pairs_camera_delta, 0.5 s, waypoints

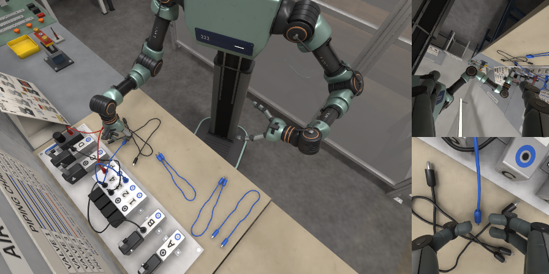R -397 7 1041, -4 54 84, -98 -19 7, 23, tips 0 -21 130, 12 20 131, -12 20 131. L 167 -61 876, -76 -32 57, -46 88 -11, 126, tips 0 75 145, 12 -74 147, -12 -74 147. Base. Camera 1780, 2 -51 -86

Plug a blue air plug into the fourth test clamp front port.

R: position x=+4 y=+14 z=+19 rotation rx=-11.1 ry=-1.6 rz=+4.2 grip=+1 thumb thumb_x=+0 thumb_y=+0 thumb_z=+0 index index_x=+0 index_y=+0 index_z=+0 middle middle_x=+0 middle_y=+0 middle_z=+0 | L: position x=+0 y=-1 z=+0
